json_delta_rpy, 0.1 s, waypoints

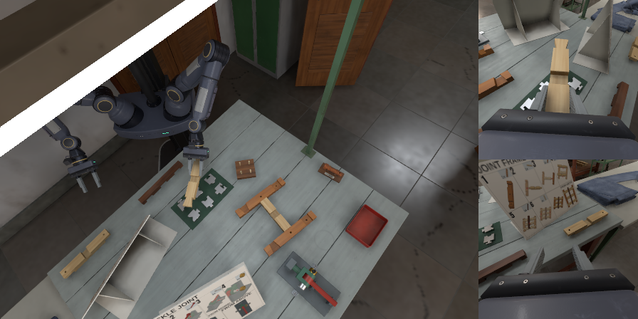R 507 -246 180, 79 21 -57, 26 -97 0, 56. L 504 249 179, 75 -20 -63, -26 -97 0, 40. Base. Camera 1022 488 1251, -46 -2 -89, 11 99 -8

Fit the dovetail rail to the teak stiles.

{"right": {"position": {"x": 0.9, "y": -0.5, "z": -0.6}, "rotation": {"roll": 0.0, "pitch": 0.3, "yaw": 0.1}}, "left": {"position": {"x": 46.5, "y": 50.0, "z": -18.2}, "rotation": {"roll": 0.1, "pitch": -0.2, "yaw": 9.1}, "grip": 0.00}, "base": {"forward": 0.6, "left": -0.2, "turn_left": 0.0}}
